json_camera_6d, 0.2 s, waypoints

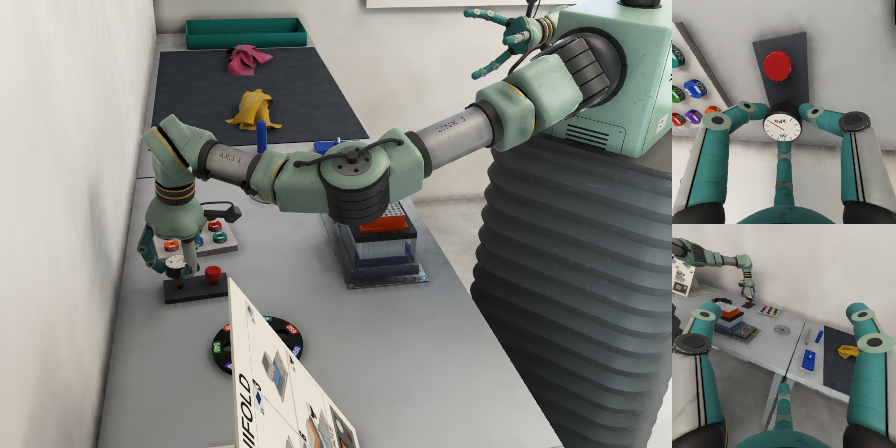R 339 -413 1517, -88 28 -38, -43 -17 88, 142, tips 0 -82 147, 71 41 147, -71 41 147. L -267 71 1121, -12 78 62, 58 56 -59, 38, tips 0 28 146, 24 -14 146, -23 -13 145. Base. Camera 683, 2 -87 -50
{"right": {"position": [0.339, -0.413, 1.517], "rotation": [-0.181, -0.945, -0.273, -0.435, -0.172, 0.884], "gripper": 0.142, "thumb": [0.000, -0.082, 0.147], "index": [0.071, 0.041, 0.147], "middle": [-0.071, 0.041, 0.147]}, "left": {"position": [-0.267, 0.071, 1.121], "rotation": [0.806, -0.282, 0.520, 0.578, 0.561, -0.593], "gripper": 0.038, "thumb": [0.000, 0.028, 0.146], "index": [0.024, -0.014, 0.146], "middle": [-0.023, -0.013, 0.145]}, "base": [0.000, 0.000, 0.000]}

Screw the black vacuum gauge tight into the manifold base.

{"right": {"position": [0.339, -0.413, 1.517], "rotation": [-0.179, -0.945, -0.273, -0.435, -0.173, 0.884], "gripper": 0.142, "thumb": [0.000, -0.082, 0.147], "index": [0.071, 0.041, 0.147], "middle": [-0.071, 0.041, 0.147]}, "left": {"position": [-0.234, -0.007, 1.110], "rotation": [0.868, -0.149, 0.474, 0.460, 0.600, -0.655], "gripper": 0.024, "thumb": [0.000, 0.016, 0.142], "index": [0.010, -0.005, 0.140], "middle": [-0.010, -0.006, 0.140]}, "base": [0.000, 0.000, 0.000]}
